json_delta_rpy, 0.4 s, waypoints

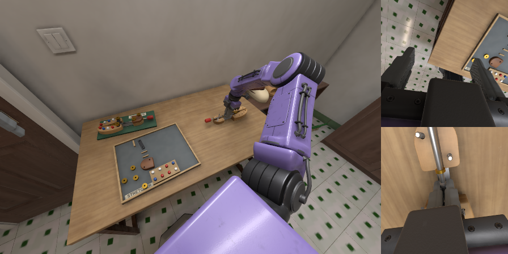R 427 -607 34, 3 11 -99, 97 -24 0, 7. L 601 240 316, 0 0 -100, 0 -100 0, 94. Base. Head -39 49. Camera 111 -50 598, 51 -41 -75, -63 -78 0

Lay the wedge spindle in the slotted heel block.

{"right": {"position": {"x": -1.6, "y": -3.6, "z": -3.4}, "rotation": {"roll": -1.9, "pitch": 0.5, "yaw": 0.0}, "grip": 0.00}, "left": {"position": {"x": -0.2, "y": 0.2, "z": 0.0}}, "head": {"pan": 0.1, "tilt": 0.0}}
